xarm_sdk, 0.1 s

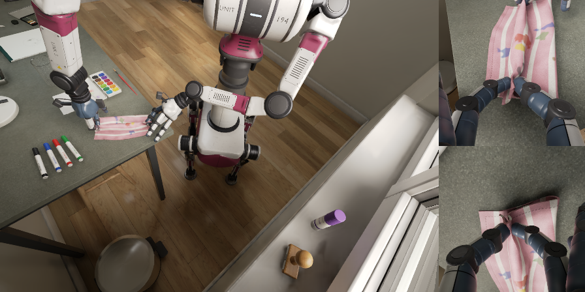R 358 -520 36, 0 0 -100, -97 -26 0, 0, tips 0 -10 145, 23 84 143, 0 6 148, -23 77 145. L 301 -332 32, 36 -76 -54, -92 -37 -10, 0, tips 0 10 146, 23 -89 140, 0 -7 147, -23 -88 141. Camera 838 -104 718, -56 8 -83, -7 99 15
right.set_servo_cartesian([357.7, -519.9, 35.8, 179.8, -0.1, -75.1])
right.set_gripper_position(0)
right.move_thumb(0.0, -10.5, 145.5)
right.move_index(23.0, 83.6, 143.3)
right.move_middle(0.0, 5.7, 147.7)
right.move_ring(-23.0, 77.3, 145.0)
left.set_servo_cartesian([301.3, -332.3, 31.5, -169.1, -56.4, -77.3])
left.set_gripper_position(0)
left.move_thumb(0.0, 9.9, 146.0)
left.move_index(23.0, -88.7, 140.2)
left.move_middle(0.0, -6.6, 147.2)
left.move_ring(-23.0, -87.5, 141.0)

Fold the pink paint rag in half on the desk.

right.set_servo_cartesian([357.1, -520.6, 27.4, 179.9, -0.2, -75.1])
right.set_gripper_position(1)
right.move_thumb(0.0, 14.0, 131.8)
right.move_index(23.0, 87.9, 139.9)
right.move_middle(0.0, -30.6, 123.0)
right.move_ring(-23.0, 77.4, 144.9)
left.set_servo_cartesian([300.3, -333.3, 24.2, -171.4, -56.5, -74.2])
left.move_thumb(0.0, -15.6, 131.5)
left.move_index(23.0, -88.9, 140.1)
left.move_middle(0.0, 28.6, 124.1)
left.move_ring(-23.0, -89.1, 140.3)
